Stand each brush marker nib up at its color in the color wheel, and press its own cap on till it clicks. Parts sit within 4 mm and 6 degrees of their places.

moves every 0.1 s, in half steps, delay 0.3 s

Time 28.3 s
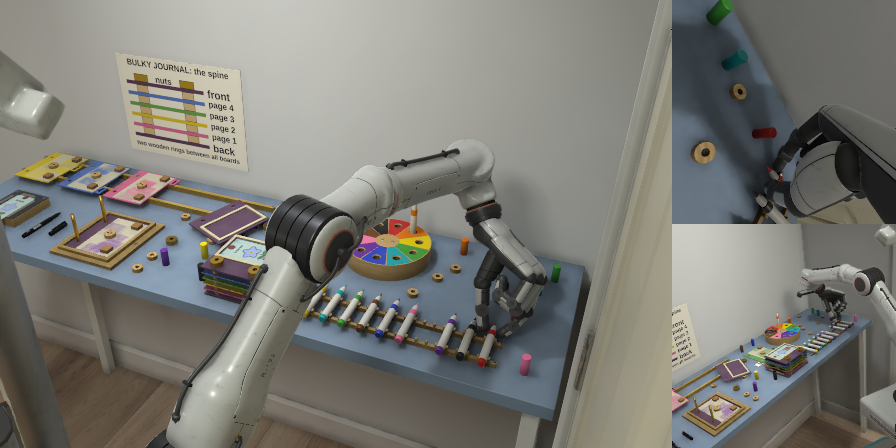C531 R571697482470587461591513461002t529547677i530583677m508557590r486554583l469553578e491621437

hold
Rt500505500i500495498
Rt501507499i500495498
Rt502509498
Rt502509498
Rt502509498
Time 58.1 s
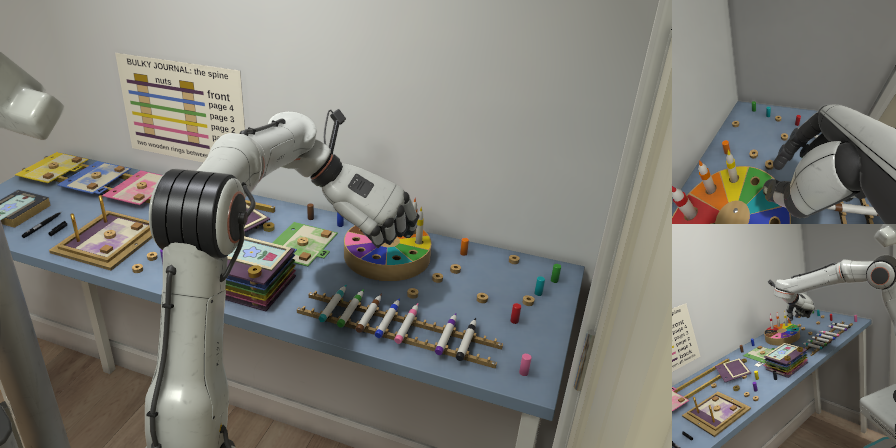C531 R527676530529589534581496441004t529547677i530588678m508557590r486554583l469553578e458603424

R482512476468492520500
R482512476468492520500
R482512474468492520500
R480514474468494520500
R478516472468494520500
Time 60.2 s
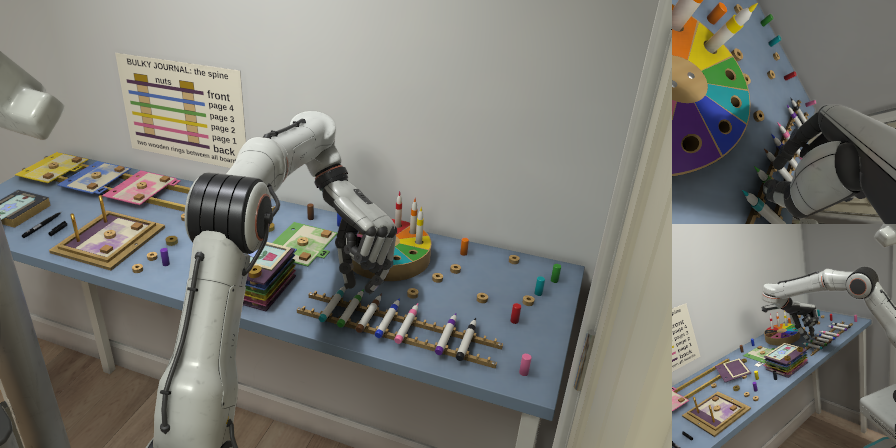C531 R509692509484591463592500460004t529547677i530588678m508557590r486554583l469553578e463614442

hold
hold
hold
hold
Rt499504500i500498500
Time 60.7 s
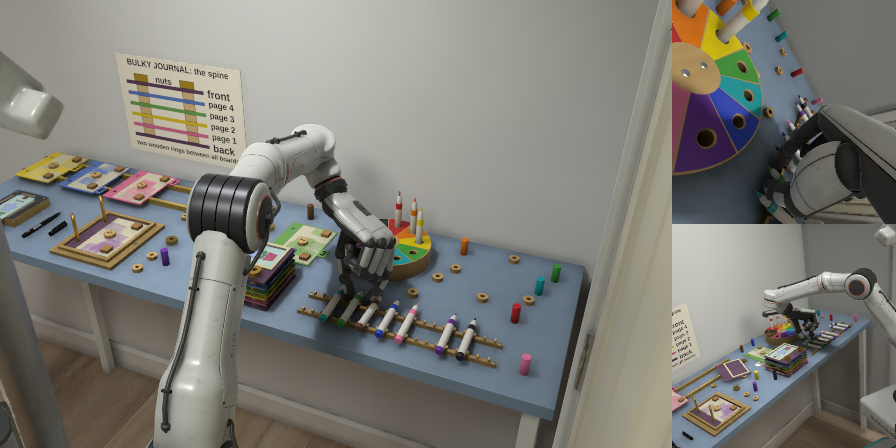C531 R509697509484591462592499460004t529547677i530588678m508557590r486554583l469553578e463615443

Ri501495498
Rt499504500i501495498
Rt500505499i500495498
Rt501506499i500495498
Ri500495498
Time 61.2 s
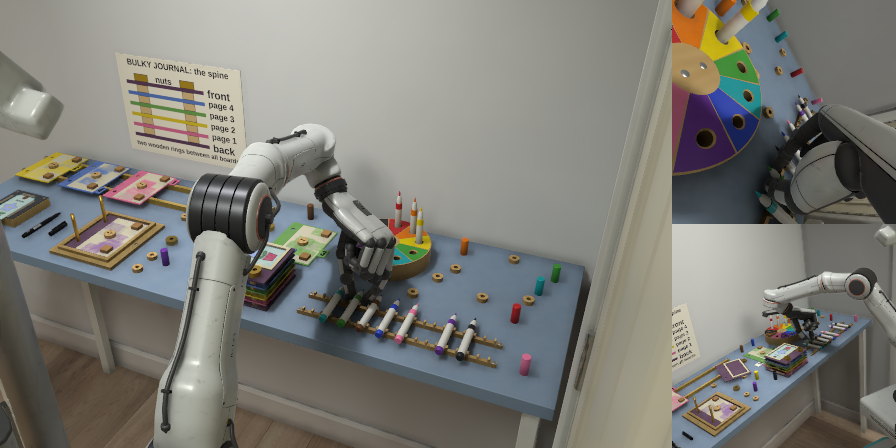C531 R509697509484591463592499460000t528551677i530584677m508557590r486554583l469553578e463615443

Ri500495498
Rt501505499
hold
Rt501506499
hold
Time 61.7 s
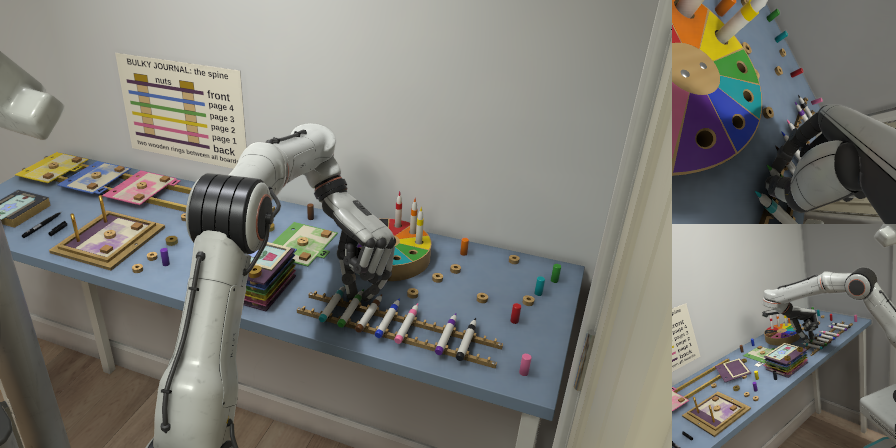C531 R509697509484591463592500460000t529553677i531581676m508557590r486554583l469553578e463615443

Rt502507498
hold
R500486498
R500472498502500498500
R500454498510504492500
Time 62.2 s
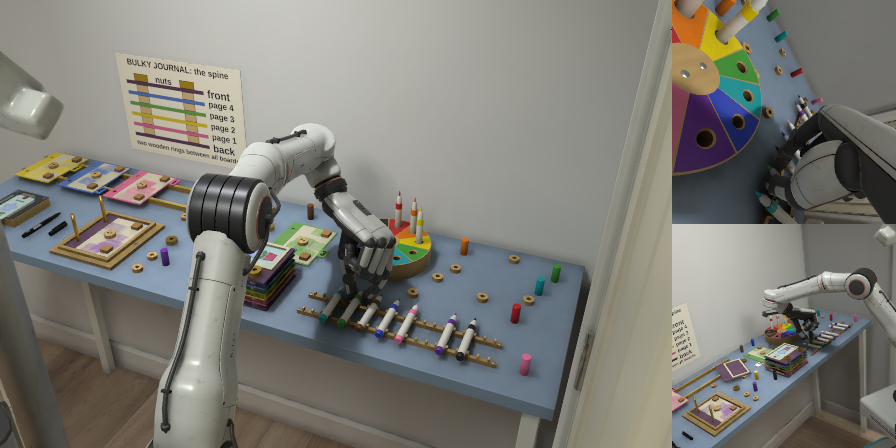C531 R509697509484591463592500460000t529554677i531582676m508557590r486554583l469553578e463615443

R502444498518508484500
R506444502522512478500
R508452506524512476500
R510460510526512476500
R512462510526512476500
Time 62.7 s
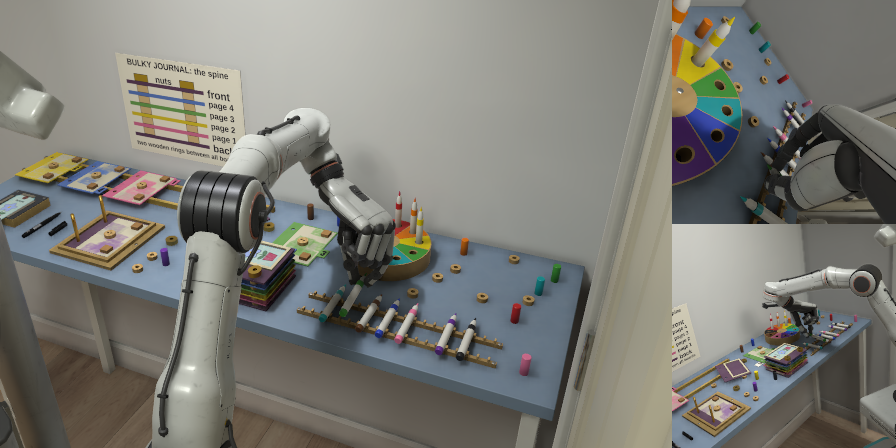C531 R510687509491596472590496456000t530554677i531582676m508557590r486554583l469553578e462611438

R514468510524512476500
R514472512526512476500
R514474514526512476500
R514476514526512476500
R516478514526512476500
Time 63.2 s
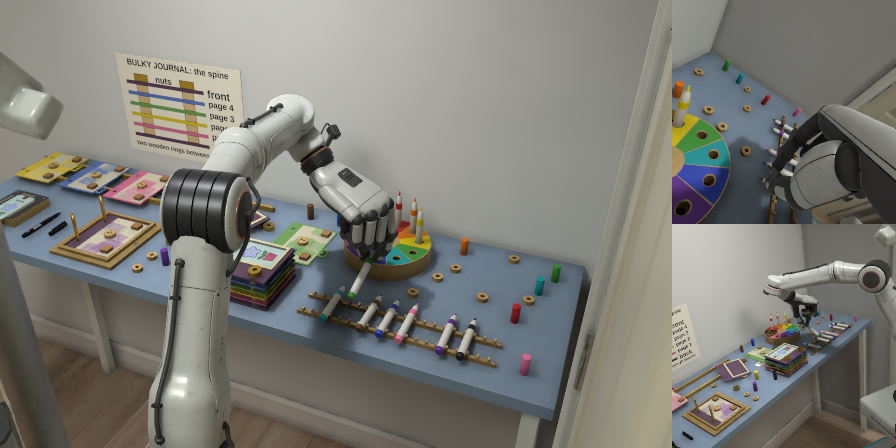C531 R514678514511599495582488444000t530554677i531582676m508557590r486554583l469553578e458607431

R516482514526512476500
R516482516526512476500
R514482516526512476500
R516484516526512476500
R516486518526512476500
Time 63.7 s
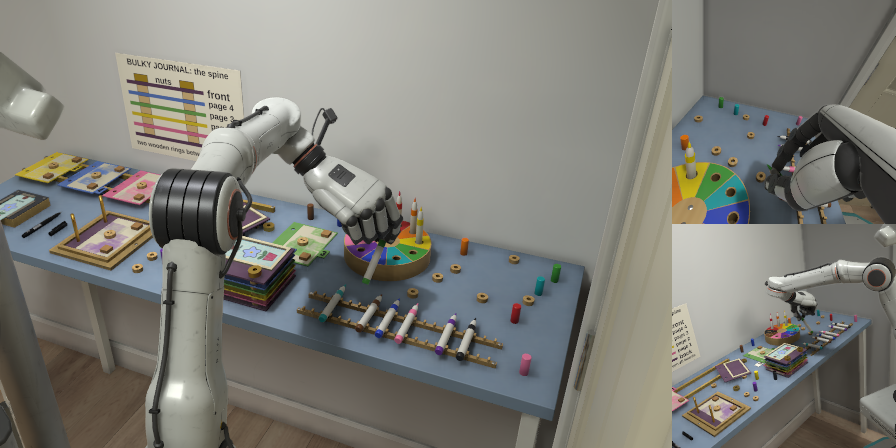C531 R520672520533593516572486432000t530554677i531582676m508557590r486554583l469553578e456605427

R518486520526512476500
R518486520526512476500
R520488520526512476500
R522490522526512478500
R524490526526512476500
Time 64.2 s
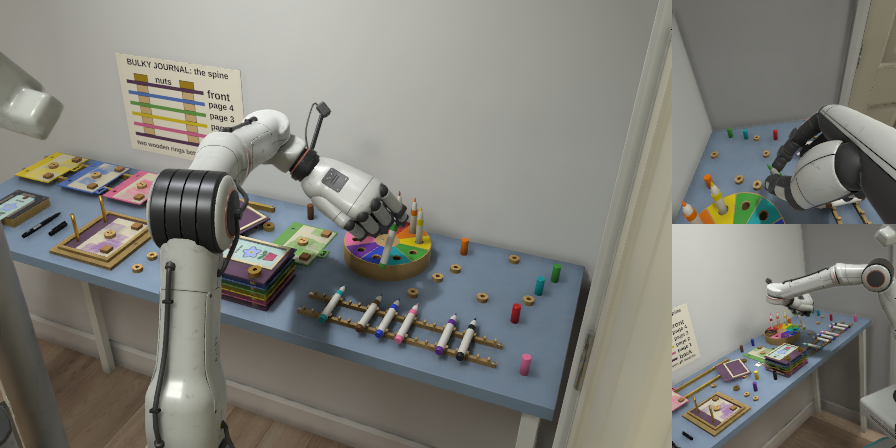C531 R526667526556577532560489421000t530554677i531582676m508557590r486554583l469553578e455605428

R524494528526512476500
R524506528524512476500
R524518526522512478500
R516524516516508484500
R506522504510504492500
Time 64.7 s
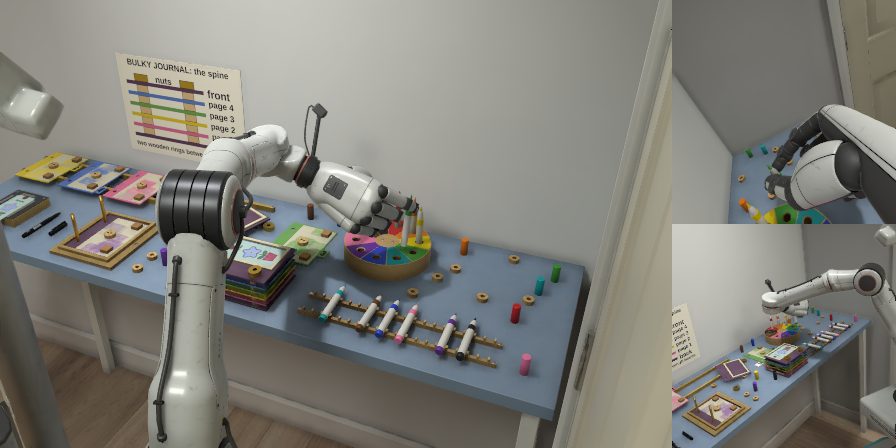C531 R533664534574554540549497413000t530554677i531582676m508557590r486554583l469553578e456609435

R500510498
R500502496
hold
hold
R500498498
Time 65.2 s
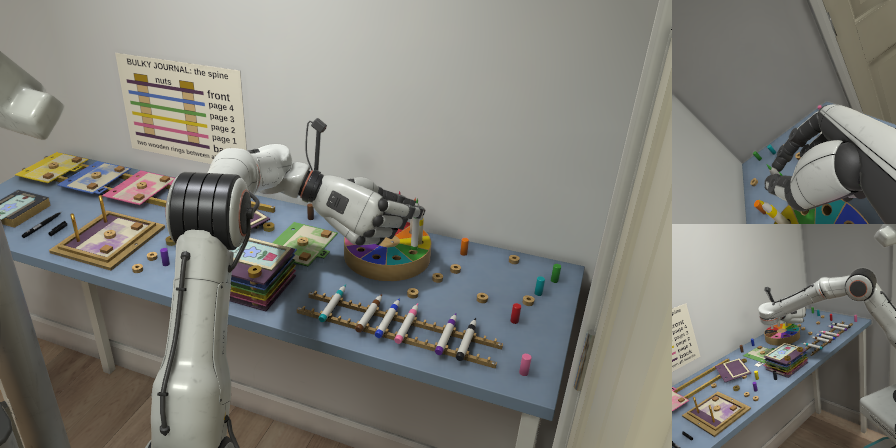C531 R536668537582542540544502410000t530554677i531582676m508557590r486554583l469553578e456614442

R498500500502500500500
R498502502
R498502502502500498500
R498504500
R498508498
R500508498
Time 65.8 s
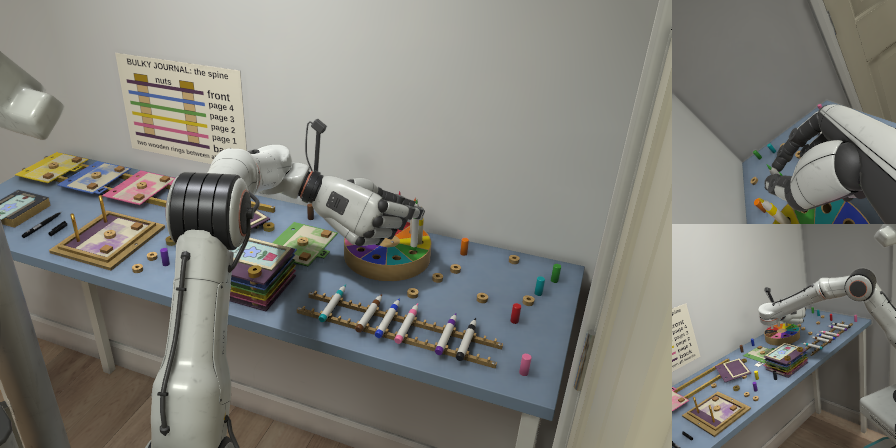C531 R536669538581541541544502410000t530554677i531582676m508557590r486554583l469553578e456614443

R500510498
R500510496
R500508496
R500508498
R500510498
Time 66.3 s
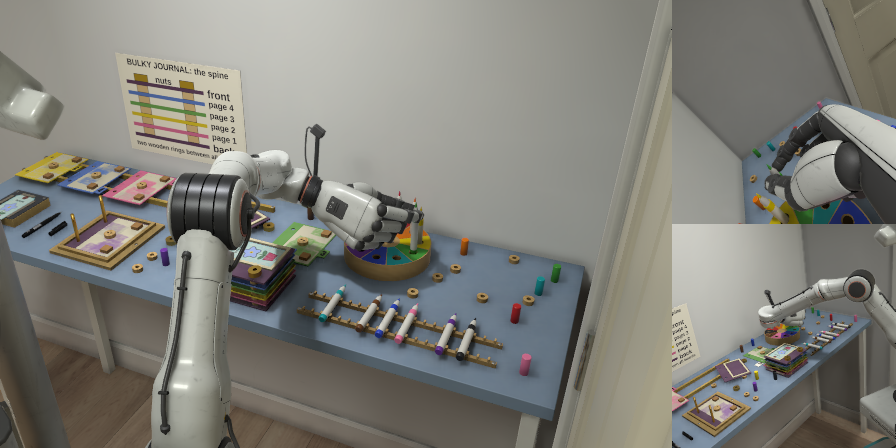C531 R536672538582541541544502410000t530554677i531582676m508557590r486554583l469553578e456615444

R500510498
R500508496
R500508496
R500510498
R500510498
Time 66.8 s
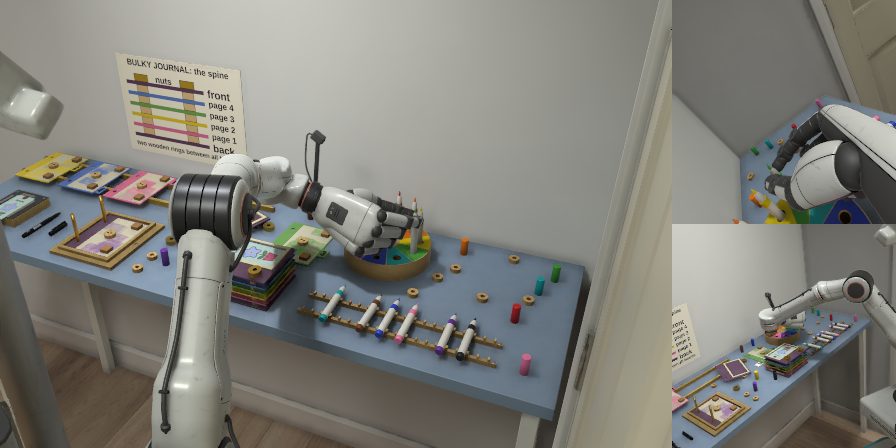C531 R536675538582541541544502410000t530554677i531582676m508557590r486554583l469553578e457615445

R498510498
R498508498
R500508498
R500508496
R500504496
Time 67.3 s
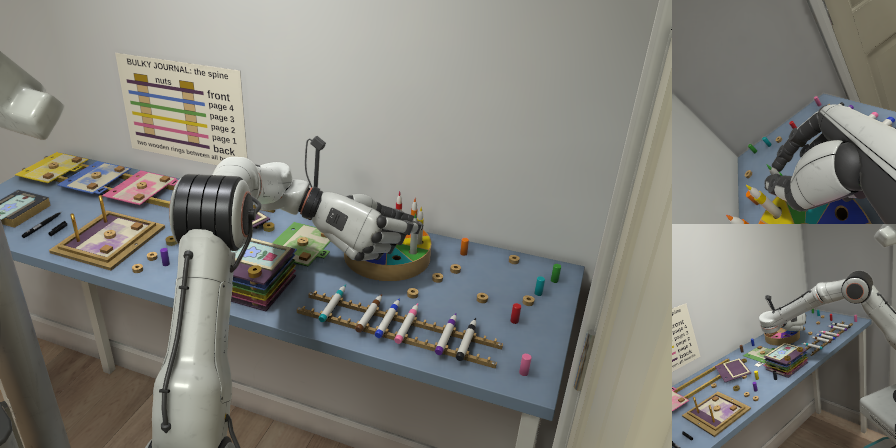C531 R536678538582541541544502410000t530554677i531582676m508557590r486554583l469553578e457616445

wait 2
Rt502497499i500502500
Rt504498499i499502500
Rt505498499i499502500
Rt503495500i499502500
Rt499496501i500502500
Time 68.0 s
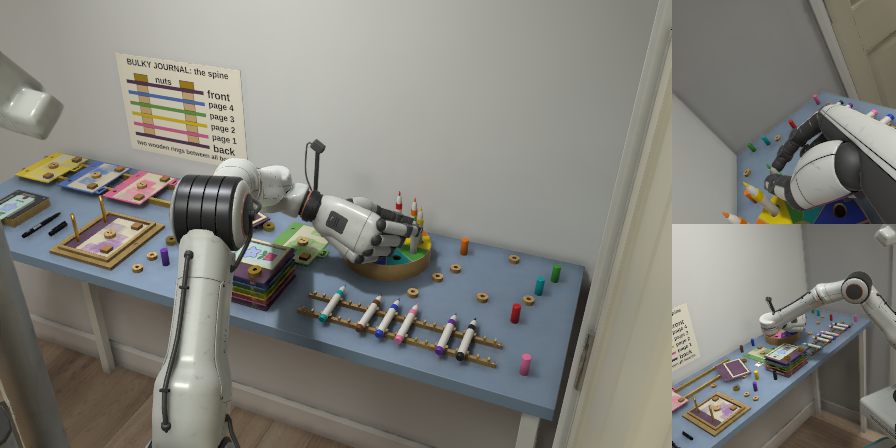C531 R536679538582540541544502410000t530554677i531582676m508557590r486554583l469553578e457616446

Rt496497501i501502500
Rt495499500i500499500
Rt496499500i500498500
Ri499498500
Ri499498500
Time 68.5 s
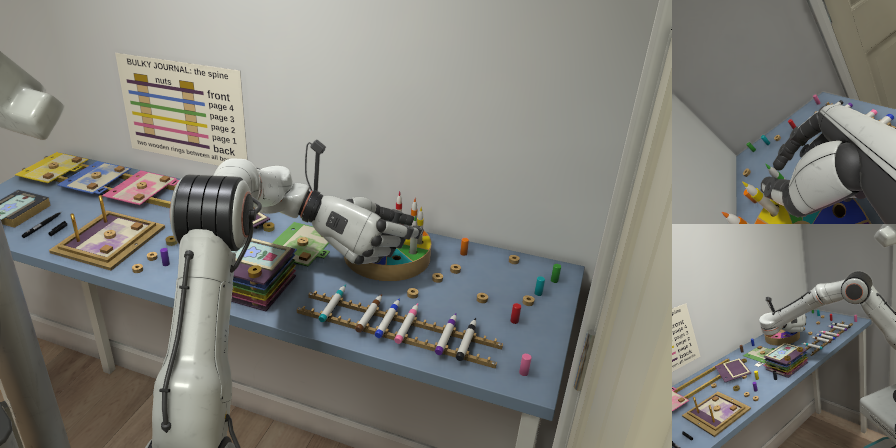C531 R536680538582541541544502410002t533548677i530586676m508557590r486554583l469553578e457616446

Ri499498500
Ri500498500
Ri500498500
hold
hold
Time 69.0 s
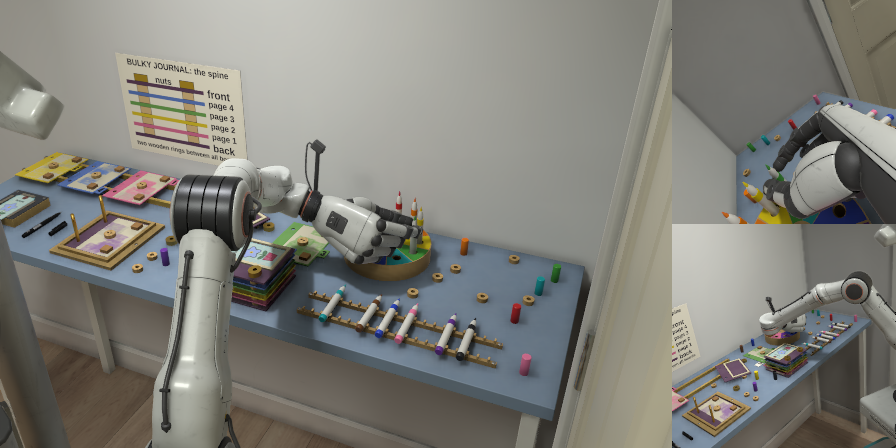C531 R536680538582541541544502410001t529548677i530583676m508557590r486554583l469553578e457616446

R500482498
R498468496
R492458490494496506500
R484460484488494512500
R476472480482492518500
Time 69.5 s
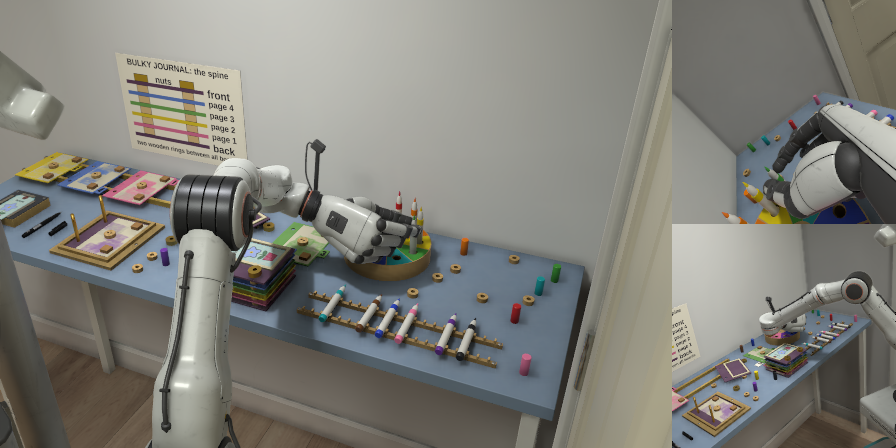C531 R536679538582541541544502410000t529547677i530581676m508557590r486554583l469553578e457616446

R472492476476490522500
R474502478474488524500
R478504480476488524500
R480504480476490524500
R480504480474490524500
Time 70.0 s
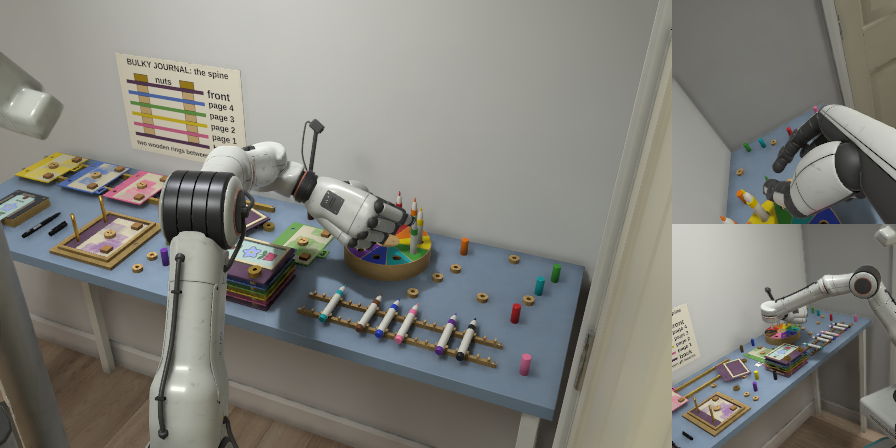C531 R531672534573556539549496413000t529547677i530581676m508557590r486554583l469553578e455610438

R482502482474488524500
R482504484476488524500
R484504484476490524500
R484504486474490522500
R484506486474488524500
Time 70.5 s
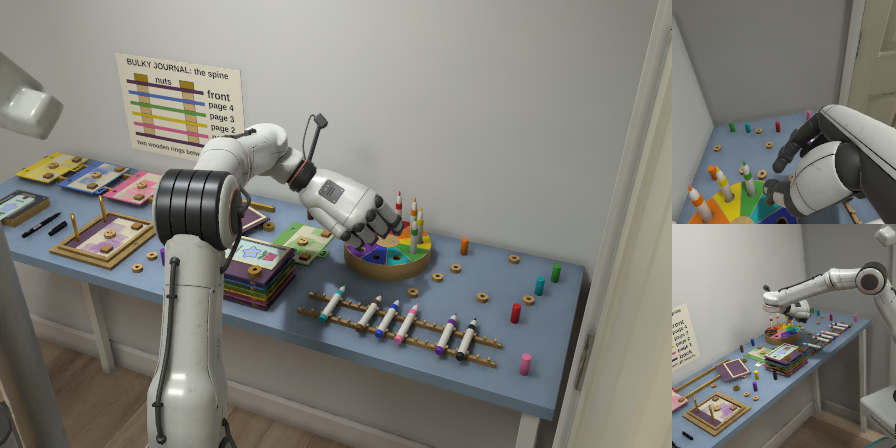C531 R524675529554579530561489421000t529547677i530581676m508557590r486554583l469553578e455607433

R484508486476488524500
R484506486476488524500
R484506486474488524500
R484508486474488522500
R484510486474490522500
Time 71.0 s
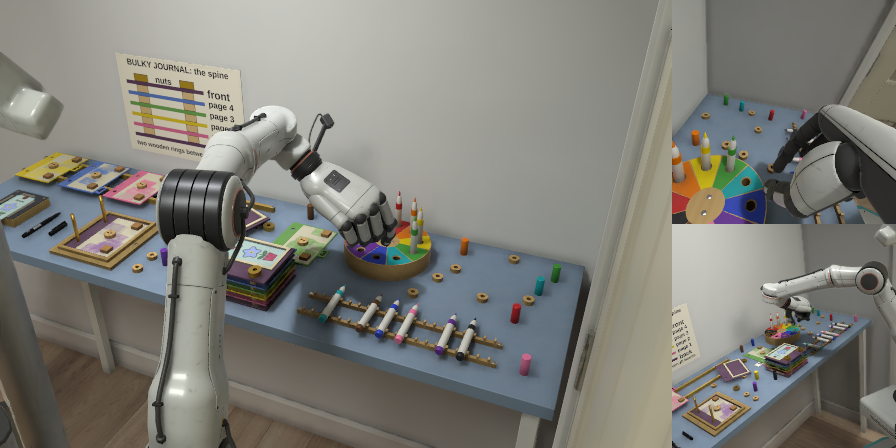C531 R518678525532594514571486431000t529547677i530581676m508557590r486554583l469553578e457608433

R484510486476490524500
R484510486476488524500
R482510484474488524500
R480512484474488524500
R480514486474488524500
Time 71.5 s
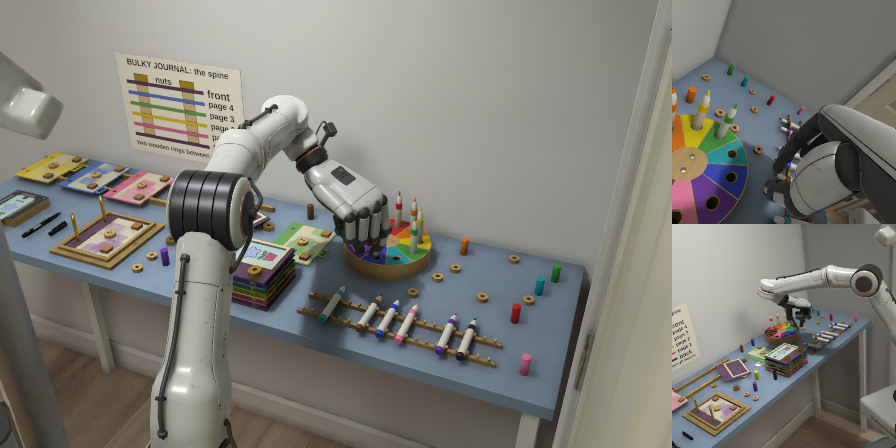C531 R512681521510599493581488443000t529547677i530581676m508557590r486554583l469553578e459611438

R478516484474490524500
R476518482476490522500
R476518482478490520500
R480518486484492516500
R488518490490496510500
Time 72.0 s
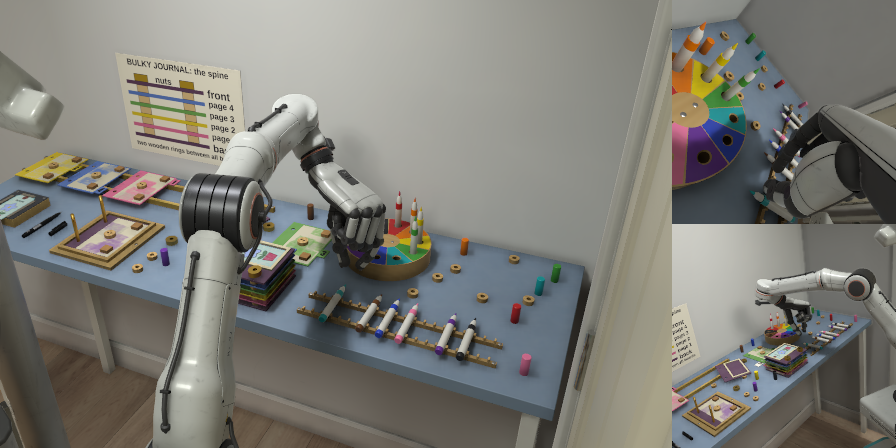C531 R505684516490595470589495454000t529547677i530581676m508557590r486554583l469553578e461615444

R496510494496498504500
hold
hold
hold
R500506498
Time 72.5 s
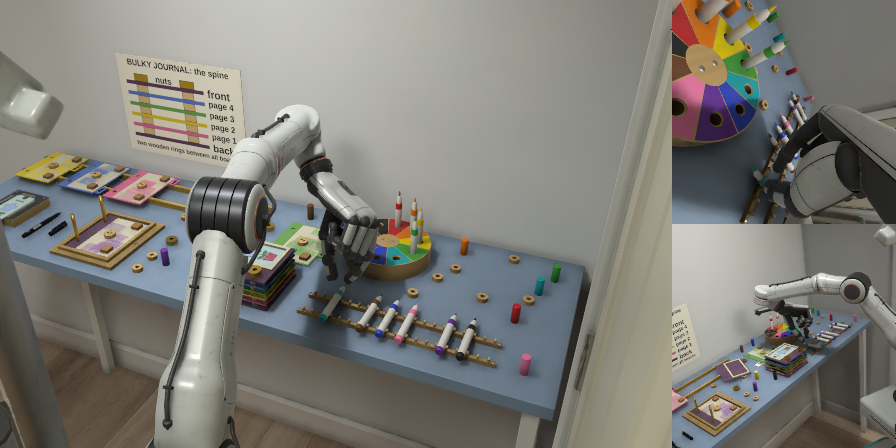C531 R501689512481588457592500460000t529547677i530581676m508557590r486554583l469553578e461618448

R500516498
R500528498
R500534498
R500530498
R500518498
R500506496
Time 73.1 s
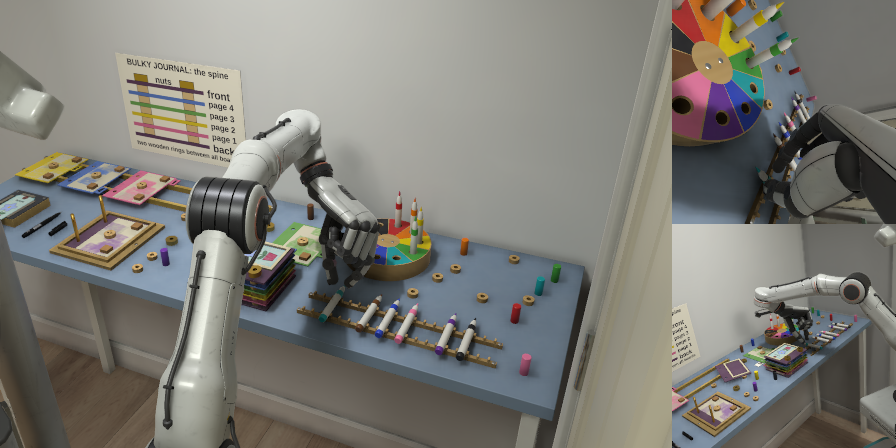C531 R501692513481588457592500460000t529547677i530581676m508557590r486554583l469553578e462619448

hold
hold
hold
Rt499503500i501495498
R500498498
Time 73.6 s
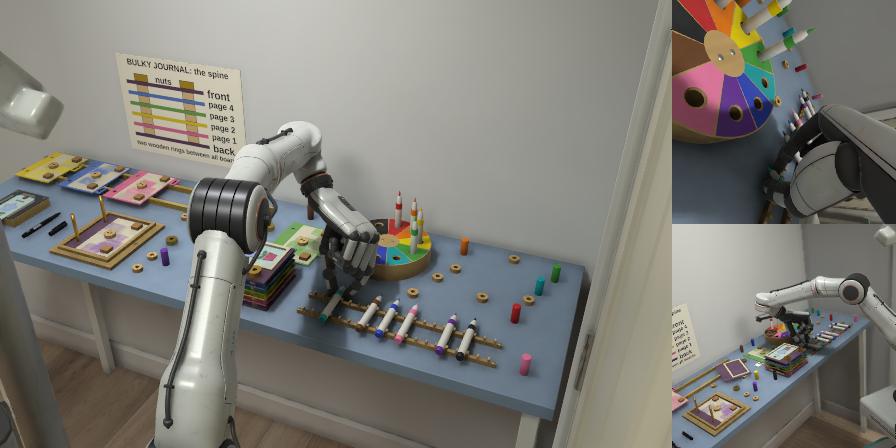C531 R501697512481588457592500460000t529547677i530581676m508557590r486554583l469553578e462619449

Ri500495498
Rt499502501i500495498
Rt501502501
hold
Rt501505499
Rt502508498
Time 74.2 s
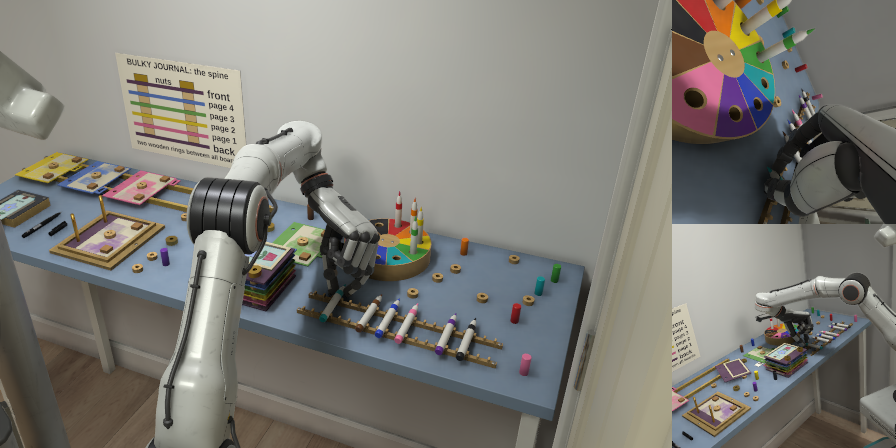C531 R501697512481588457592500460000t528549677i530578675m508557590r486554583l469553578e462619449

Rt502509498
hold
hold
R500486498
R502472498502500498500
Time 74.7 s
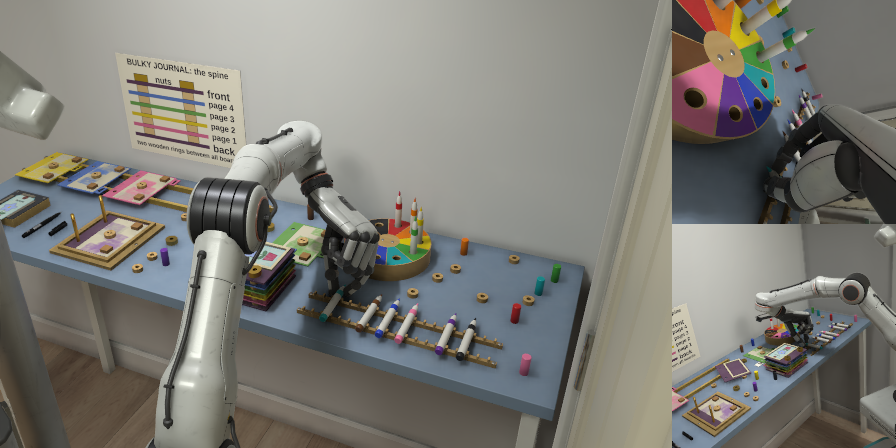C531 R501697512481588457592500460000t530551678i531578675m508557590r486554583l469553578e462619449

R504458498510504490500
R504452498518510482500
R508452500524512478500
R512460504526512478500
R514466506526512476500
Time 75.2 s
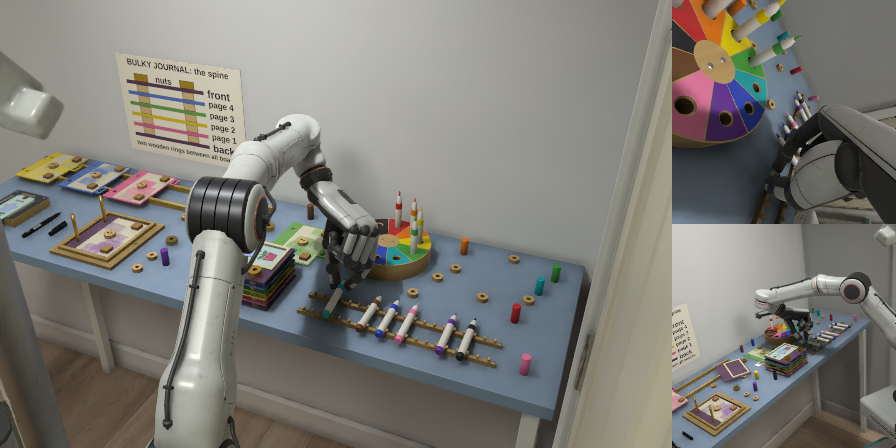C531 R502693513484590460591498459000t530551678i531579675m508557590r486554583l469553578e461617447

R512470506524512476500
R512472506524512476500
R514474506526512476500
R514478506526512476500
R512480504526512476500
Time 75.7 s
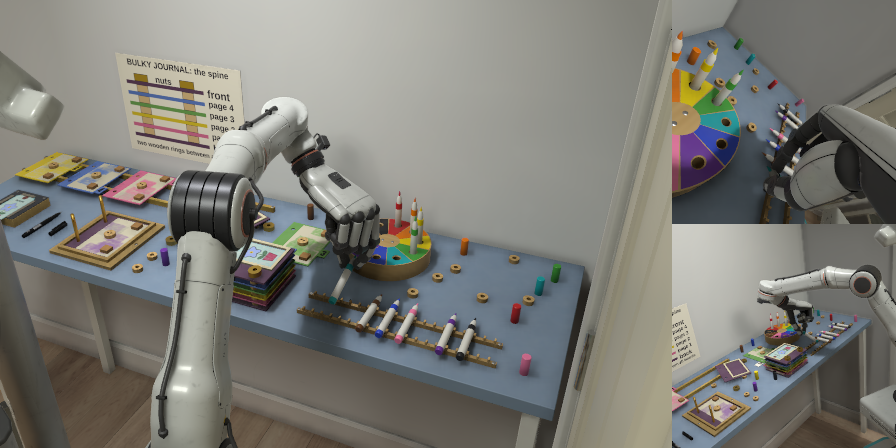C531 R505683516501599483584490447000t530551678i531579675m508557590r486554583l469553578e458611438

R512480506526512476500
R512480508526512476500
R514484508524512478500
R514484506524514478500
R514484508526514476500
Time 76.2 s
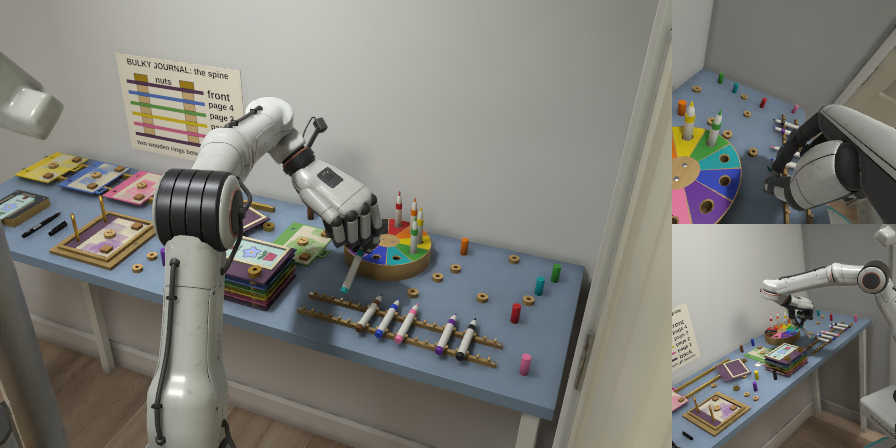C531 R510677519522597506575486435000t530551678i531579675m508557590r486554583l469553578e456606431

R514484508526512476500
R514486510526512476500
R516486510526512476500
R516486512526512476500
R518486512526512476500
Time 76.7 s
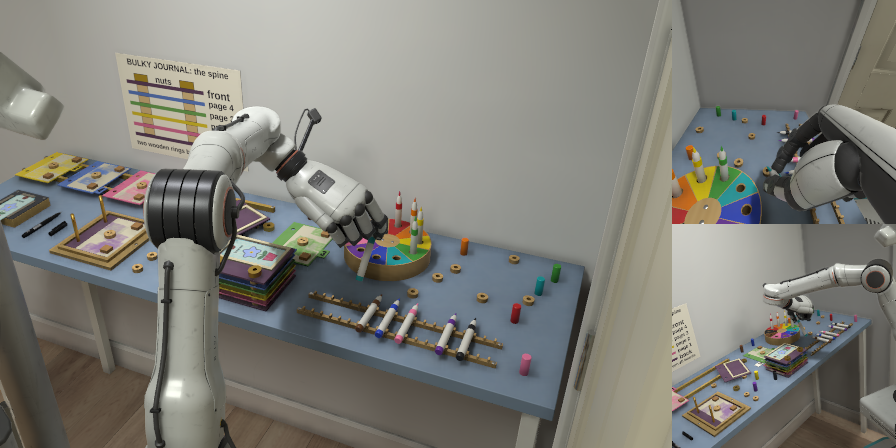C531 R515672523545586523563488424000t530551678i531579675m508557590r486554583l469553578e454605428

R520488514524512476500
R522488516524512476500
R524490518526512476500
R524496518524512480500
R518508512516508486500
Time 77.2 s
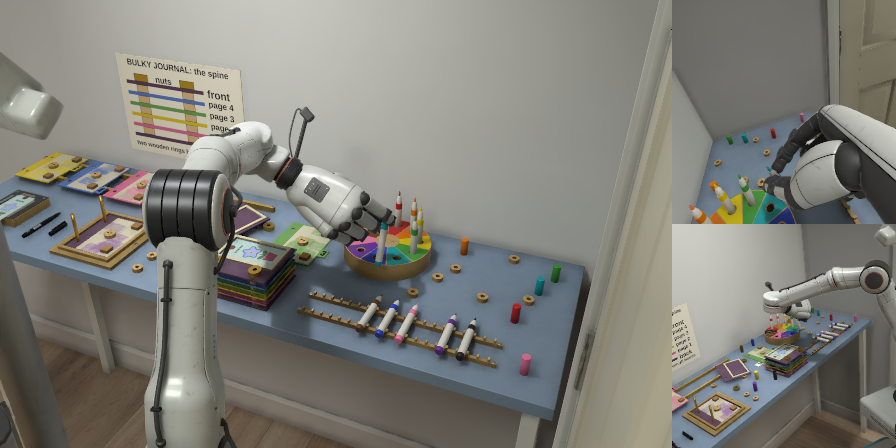C531 R521668527566567535552494415000t530551678i531579675m508557590r486554583l469553578e453606430

R510516504510504490500
R502510498
hold
hold
R500498498
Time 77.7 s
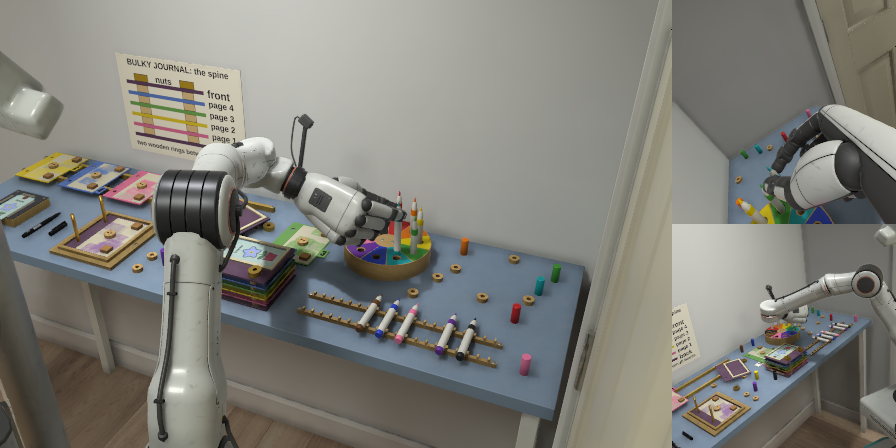C531 R527668532578548539544502410000t530551678i531579675m508557590r486554583l469553578e454610437

hold
R500500498502500502500
R500502498506500502500
R500504498506500502500
R500506498504500502500
R500508498
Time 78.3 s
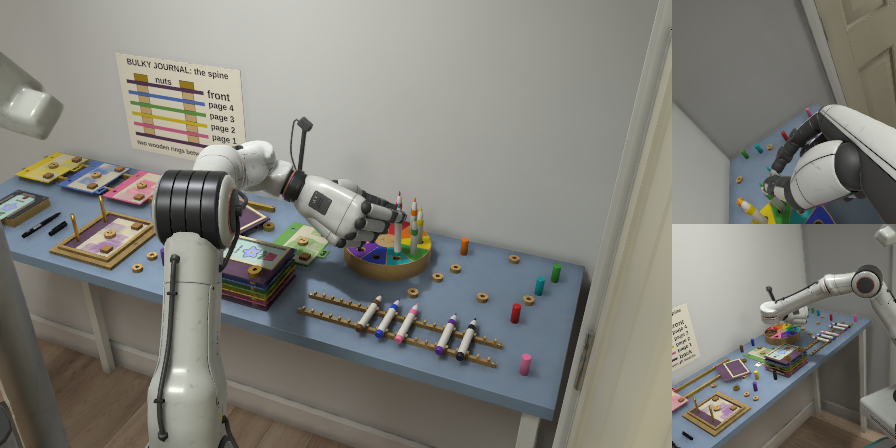C531 R527669532578548540544503410000t530551678i531579675m508557590r486554583l469553578e454610437

R500508498
R500508498
R500508498
R500510498
R500510498
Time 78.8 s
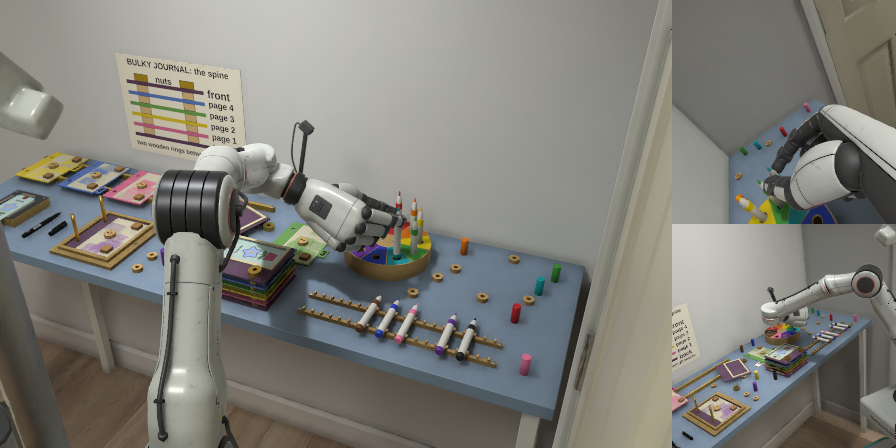C531 R527671532578547541544506410000t530551678i531579675m508557590r486554583l469553578e454610437

R500510498
R500510496
R500510496
R500510498
R500510498
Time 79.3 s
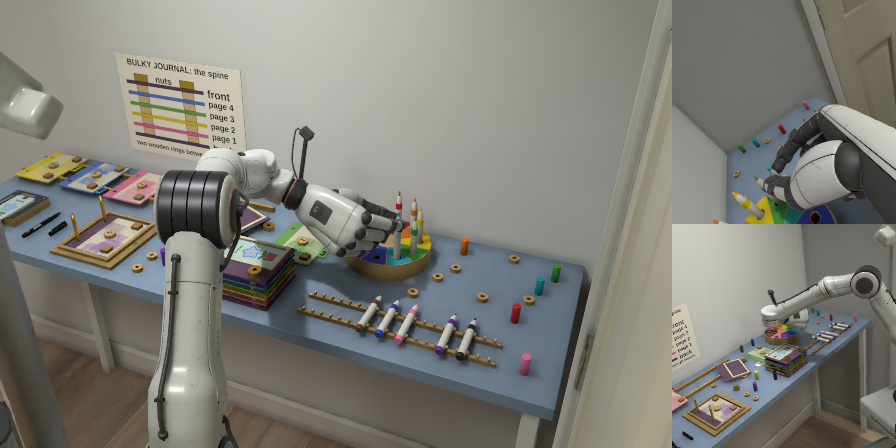C531 R527674532578547541544506410000t530551678i531579675m508557590r486554583l469553578e454610438

R500510498
R500508498
R500508498
R500510496
R500508496
